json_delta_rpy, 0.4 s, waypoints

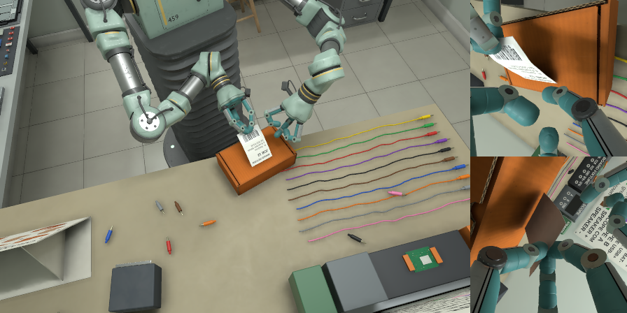R 474 -8 152, 91 0 -41, 41 0 91, 0, tips 0 -9 144, 5 1 144, -4 1 145. L 536 62 151, -5 -55 -84, -35 79 -50, 9, tips 0 0 147, 16 -10 108, -16 -9 108. Base. Camera 944 -271 944, -45 20 -87, 51 86 -7

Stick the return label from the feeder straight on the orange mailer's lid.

{"right": {"position": {"x": 14.4, "y": 0.7, "z": -10.0}, "rotation": {"roll": 0.3, "pitch": 0.4, "yaw": 0.1}, "grip": 0.28, "thumb": {"thumb_x": 0.0, "thumb_y": 25.4, "thumb_z": -18.2}, "index": {"index_x": -33.5, "index_y": -18.0, "index_z": -35.3}, "middle": {"middle_x": 33.6, "middle_y": -18.1, "middle_z": -35.4}}, "left": {"position": {"x": 0.7, "y": -2.7, "z": -2.0}, "rotation": {"roll": 0.1, "pitch": -0.2, "yaw": -0.1}, "grip": 0.07, "thumb": {"thumb_x": 0.0, "thumb_y": -0.2, "thumb_z": -0.1}, "index": {"index_x": 0.0, "index_y": -0.1, "index_z": -0.1}, "middle": {"middle_x": -0.1, "middle_y": -0.1, "middle_z": -0.1}}, "base": {"forward": -0.4, "left": 0.0, "turn_left": 0.0}}
